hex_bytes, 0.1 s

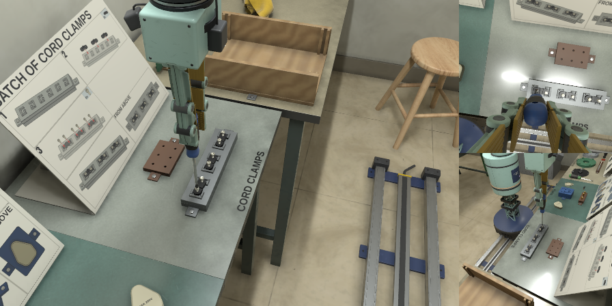R -65 511 569, 0 100 1, 27 -1 96, 32. Camera 726, 0 71 70, 100 0 0

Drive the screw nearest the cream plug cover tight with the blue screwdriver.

8067FE8007FB8029EBFFF
